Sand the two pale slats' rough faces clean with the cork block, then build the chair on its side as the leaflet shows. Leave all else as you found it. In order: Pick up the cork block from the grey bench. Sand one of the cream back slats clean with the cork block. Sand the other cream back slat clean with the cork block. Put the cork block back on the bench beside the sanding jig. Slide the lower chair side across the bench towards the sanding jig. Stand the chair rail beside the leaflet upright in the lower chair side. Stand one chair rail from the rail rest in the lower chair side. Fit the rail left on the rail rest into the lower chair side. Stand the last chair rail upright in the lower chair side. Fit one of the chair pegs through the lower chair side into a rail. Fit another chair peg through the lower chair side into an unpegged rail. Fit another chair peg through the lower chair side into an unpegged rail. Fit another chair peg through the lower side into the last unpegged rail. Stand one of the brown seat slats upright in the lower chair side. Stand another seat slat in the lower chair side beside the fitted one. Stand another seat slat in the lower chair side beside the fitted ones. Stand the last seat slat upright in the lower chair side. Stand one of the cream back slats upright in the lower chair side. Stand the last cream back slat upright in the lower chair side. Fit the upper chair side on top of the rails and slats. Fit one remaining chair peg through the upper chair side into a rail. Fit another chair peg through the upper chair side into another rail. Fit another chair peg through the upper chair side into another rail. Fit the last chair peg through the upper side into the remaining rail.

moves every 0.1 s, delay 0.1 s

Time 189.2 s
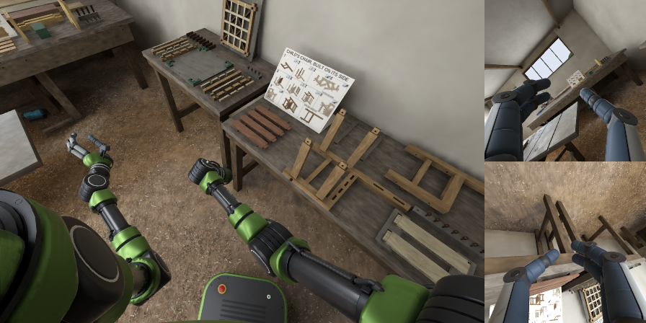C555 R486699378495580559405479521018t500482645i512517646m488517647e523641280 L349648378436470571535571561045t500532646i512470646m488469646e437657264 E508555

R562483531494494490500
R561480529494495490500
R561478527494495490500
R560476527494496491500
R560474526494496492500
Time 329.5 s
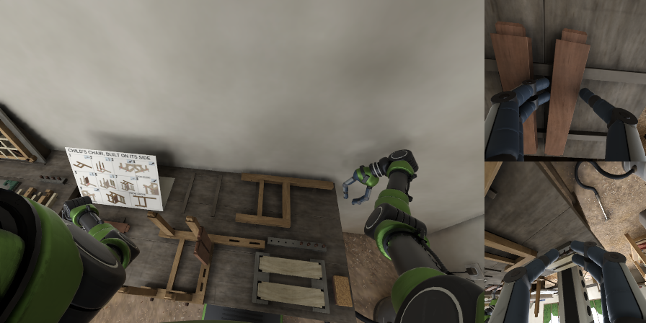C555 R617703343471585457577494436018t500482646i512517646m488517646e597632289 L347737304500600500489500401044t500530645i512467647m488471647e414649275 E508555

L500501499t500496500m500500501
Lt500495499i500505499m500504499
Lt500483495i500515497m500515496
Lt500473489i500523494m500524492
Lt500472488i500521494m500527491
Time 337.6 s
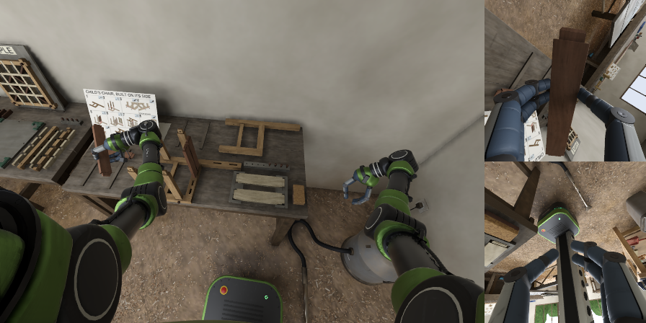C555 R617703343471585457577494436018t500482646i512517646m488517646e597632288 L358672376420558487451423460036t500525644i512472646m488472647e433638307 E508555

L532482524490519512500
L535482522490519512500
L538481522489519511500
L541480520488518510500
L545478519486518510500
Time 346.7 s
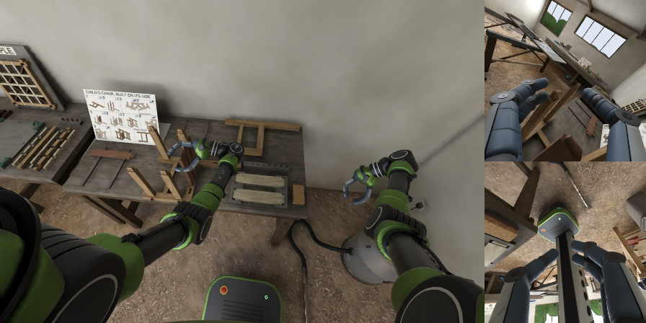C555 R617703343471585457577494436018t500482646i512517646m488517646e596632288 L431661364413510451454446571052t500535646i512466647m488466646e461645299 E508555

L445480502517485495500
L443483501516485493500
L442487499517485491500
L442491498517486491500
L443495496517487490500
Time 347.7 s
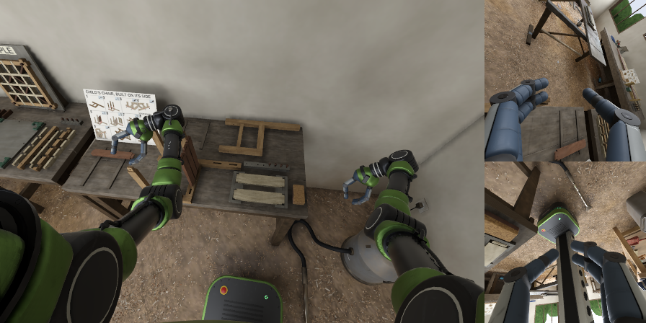C555 R617703343471585457577494436018t500482646i512517646m488517646e597632288 L385656362447557437421440513052t500535646i512466647m488466646e438638309 E508555

L445514484519487493500
L445516481519487494500
L446519478518486495500
L448522476518485495500
L450525474517485495500
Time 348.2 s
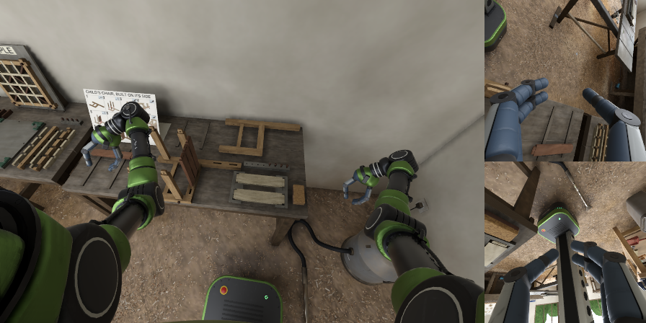C555 R617703343471585457577494436018t500482646i512517646m488517646e597632288 L362663355465577447416449481052t500535646i512466647m488466646e425637307 E508555

L453527472517484495500
L457528471517484495500
L460528471517484494500
L464527472516484494500
L468525473516484494500
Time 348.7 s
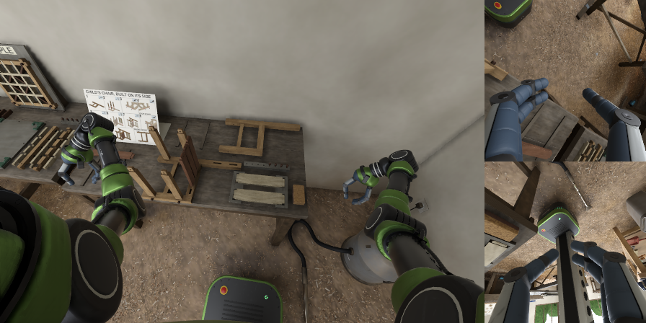C555 R618703343471585457577494436018t500482646i512517646m488517646e597632288 L342677343484592463422466448052t500535646i512466647m488466646e413636301 E508555

L478518481511488496500
L489509489
L497502496502498499500
hold
hold
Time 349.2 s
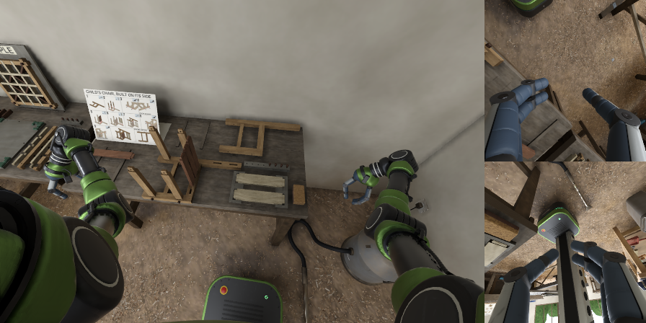C555 R618703343471585457577494436018t500482646i512517646m488517646e597632288 L337682339492595471427474437052t500535646i512466647m488466646e409636299 E508555

hold
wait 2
L501499499
hold
L502499499
hold
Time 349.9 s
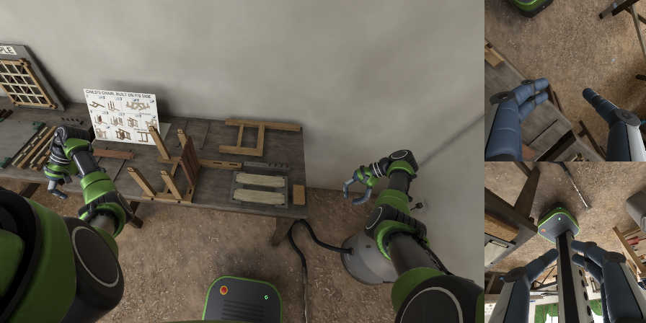C555 R618703343471585457577494436018t500482646i512517646m488517646e597632288 L337682339492595471427474437052t500535646i512466647m488466646e409636299 E508555

hold
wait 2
B503501500
B508503500
B515506500
B522509500
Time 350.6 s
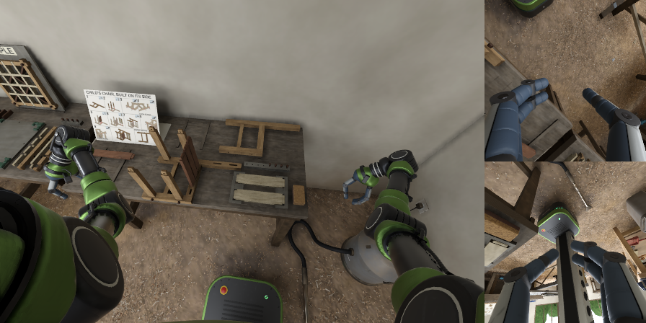C555 R617703344471586457577494436018t500482646i512517646m488517646e597632290 L337681339492595471427475437052t500535646i512466647m488466646e409636300 E508555

B529512500
B535515499
B540517499
B544518500
B548520500
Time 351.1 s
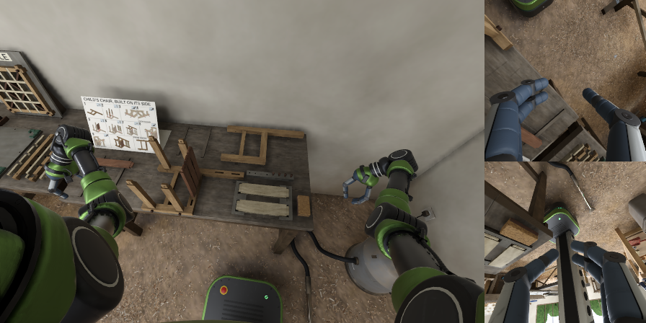C555 R617703343471585457577494436018t500482646i512517646m488517646e596632292 L337682339492595471426474437052t500535646i512466647m488466646e408636302 E508555

B551521499
B554522499
B556523500
B557524500
B557524499
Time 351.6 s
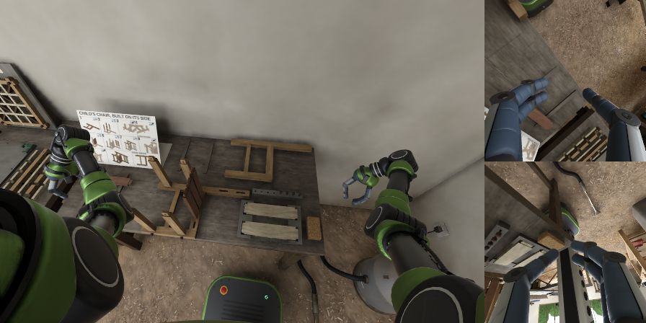C555 R617703343471585457577494436018t500482646i512517646m488517646e596632292 L337681339492595471427474437052t500535646i512466647m488466646e408636302 E508555

B556523499
B555522500
B552521500
B549520499
B545519499
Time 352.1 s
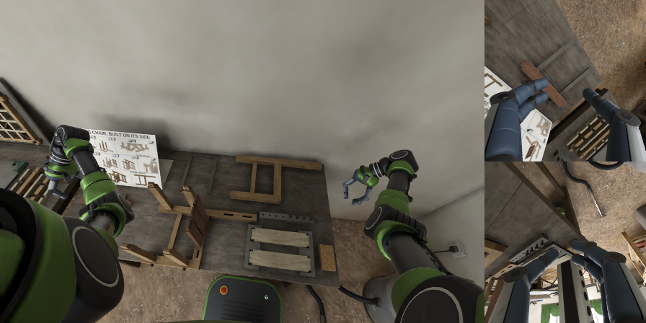C555 R618703342471585457577494436018t500482646i512517646m488517646e596632290 L337682338492595471427474437052t500535646i512466647m488466646e409636300 E508555

B540517500
B535515500
B529512500
B523509500
B517507500
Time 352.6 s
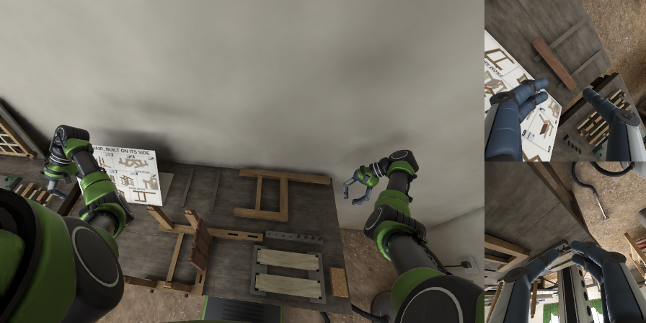C556 R618703342471585457577494436018t500482646i512517646m488517646e597633288 L337682338492595471426474437052t500535646i512466647m488466646e409636298 E508555

B510504499
hold
hold
hold
hold
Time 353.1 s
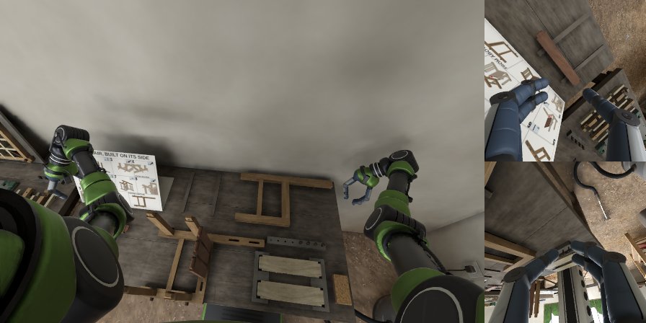C555 R618703342471586457577494436018t500482646i512517646m488517646e597633288 L337681338492595471427474437052t500535646i512466647m488466646e409636298 E508555

hold
hold
hold
hold
hold
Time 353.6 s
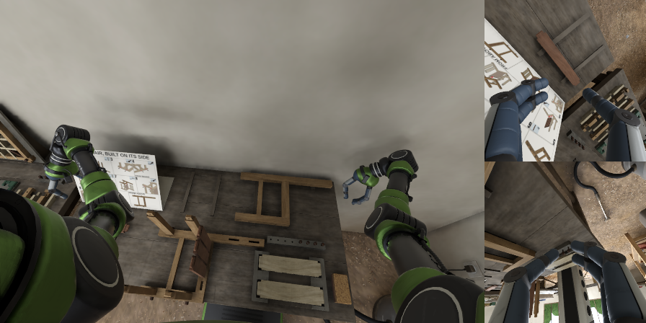C555 R618703343471585457577494436018t500482646i512517646m488517646e597632288 L337682339492595471426474437052t500535646i512466647m488466646e409636298 E508555

L504513492503493500500t500501500i500499500m500499501
L507528488506487501500
L510541483508481501500m500499500
L511544482509480501500i500499500
L511544482509479500500
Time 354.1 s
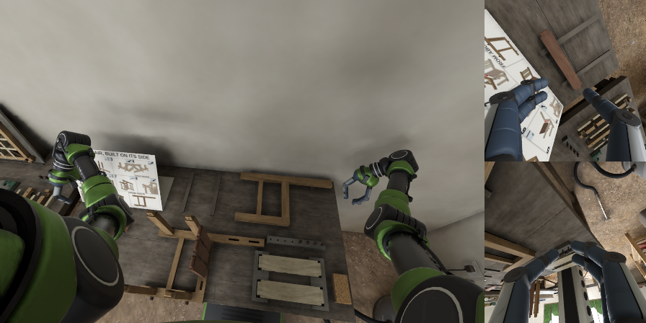C555 R618703343471585457577494436018t500482646i512517646m488517646e597632288 L340693335495597477439479423054t500536646i512466647m488465647e409638295 E508555

L511543482509479500500
L511543482509479500500
L510543481509480501500
L511543481509480501500
L511543481509480501500
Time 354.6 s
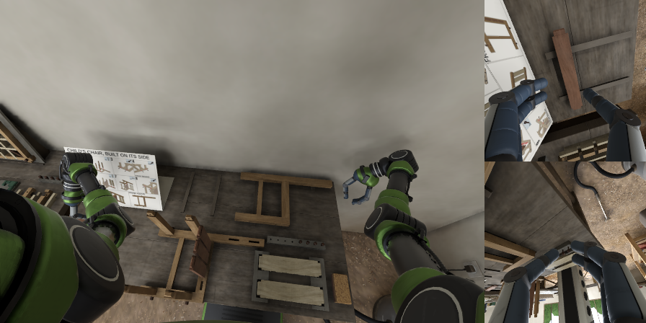C555 R618703343471585457577494436018t500482646i512517646m488517646e597632288 L344710328499599488463489408054t500536646i512465647m488465646e410642289 E508555

L511543482509479501500
L510541483508480500500
L507529488506486500500
hold
L502504497
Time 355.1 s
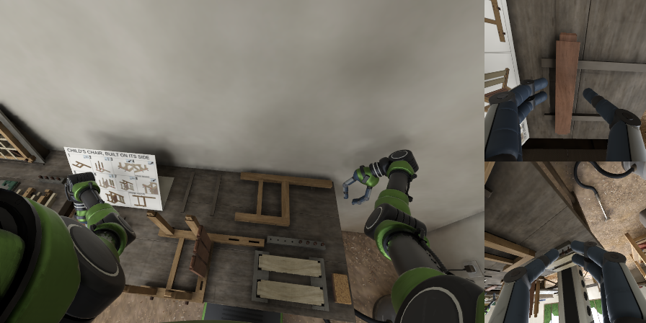C555 R618703343471585457577494436018t500482646i512517646m488517646e597632289 L348726322500600499489499401054t500536646i512465647m488465646e411644285 E508555

hold
hold
hold
L500507499
L499516500
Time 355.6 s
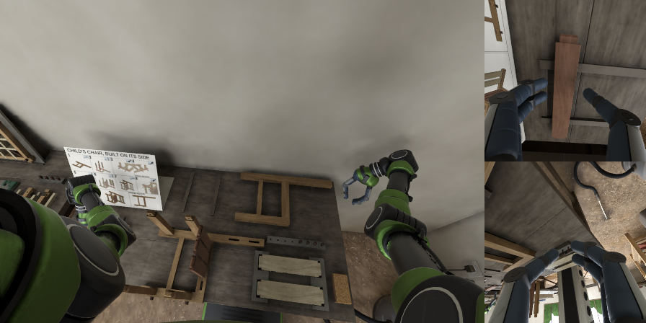C555 R618703343471585457577494436018t500482646i512517646m488517646e597632289 L348727322500600500489500401054t500536646i512465647m488465646e410644285 E508555

L499522500501500500500
L500522500t500496500i500504500m500504500
L500519499t500495500i500505500m500505500
L500515499t500495500i500505500
L500509499t500495500i500505500m500505500
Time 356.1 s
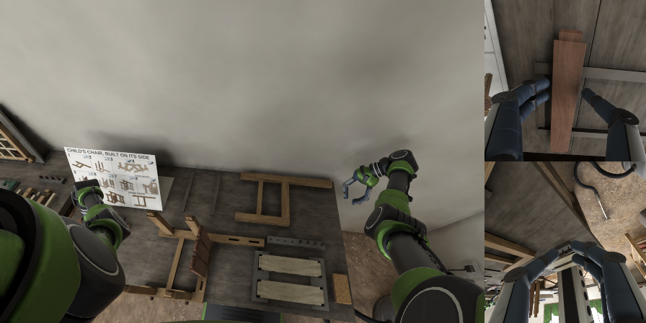C555 R618703343471585457577494436018t500482646i512517646m488517646e597632288 L348736322500600500489500401046t500532646i512469647m488469646e406640288 E508555

Lt500495500i500505500m500505500
Lt500494500i500505500m500505500
Lt500499500i500501500m500505500
Lt500493498i500505499m500504499
Lt500481493i500514496m500513496
Lt500470487i500523492m500522492
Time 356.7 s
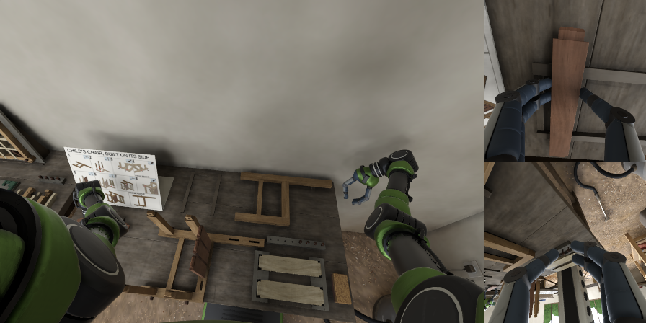C555 R618703343471585457577494436018t500482646i512517646m488517646e597632289 L348738322500600501489501401037t500527645i512473647m488473647e406640289 E508555

Lt500469486i500525491m500524491
Li500526491m500525491
L500498499
L500495499t500471488
L501491499
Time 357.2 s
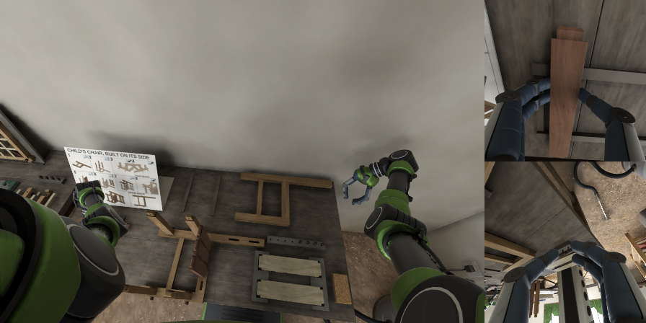C555 R618703343471585457577494436018t500482646i512517646m488517646e597632288 L348737322500600500489500401036t500525644i512473646m488473646e406640289 E508555

L501485499
L501481499
L501484499
L501490498
hold
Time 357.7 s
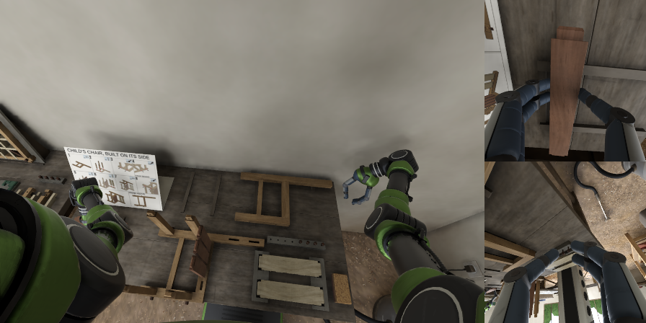C555 R618703343471585457577494436018t500482646i512517646m488517646e597632289 L348732322500600501489501401036t500525644i512473646m488473646e409643286 E508555

hold
hold
hold
B496498500
B488496500
B479492500
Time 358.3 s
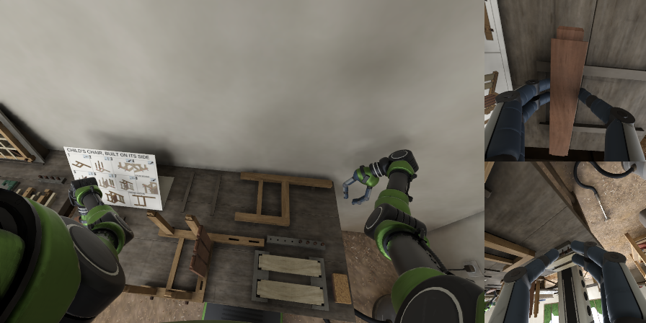C556 R618703342471585457577493436018t500482646i512517646m488517646e597632287 L348732321500600500489500401036t500525644i512473646m488473646e410643284 E508555

L501497496 B471489500
B463486500
B456484500
B450481500
B445479501
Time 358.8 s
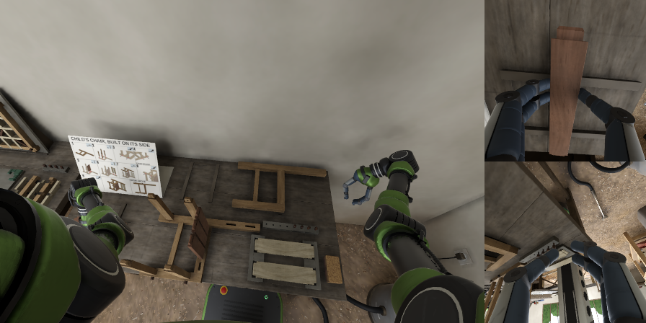C555 R618703342471585457577494436018t500482646i512517646m488517646e596633291 L348732322500600500489500401036t500525644i512473646m488473646e409643288 E508555

B440477501
B436476500
B434475500
B433475501
B433474501
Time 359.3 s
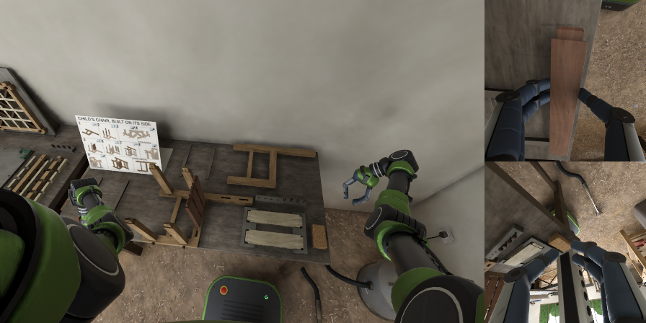C555 R618703343471585457577494436018t500482646i512517646m488517646e597632288 L348732322500600501489501401036t500525644i512473646m488473646e409643286 E508555

L500499500 B433475500
B435476500
B439477500
B443478500
B448480500
